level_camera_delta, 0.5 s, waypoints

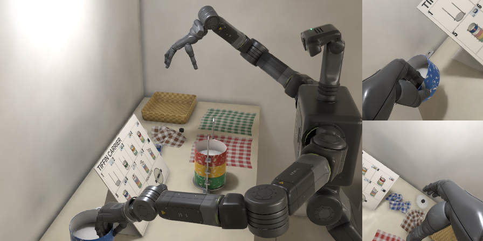R 1 499 1518, 0 100 0, -98 0 20, 96, tips 15 -12 123, 21 106 124, 4 106 125, -13 107 122, -28 104 102. L -207 805 890, -23 97 7, 84 23 -49, 0, tips 17 -38 124, 21 -51 126, 4 -47 124, -12 -47 121, -27 -51 109. Base. Camera 954, 0 44 90, 100 0 0

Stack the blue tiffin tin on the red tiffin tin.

R500500500500500500500 L639407519500503499501t501464481i498523488m501508495r501503498l499501500 B500500500
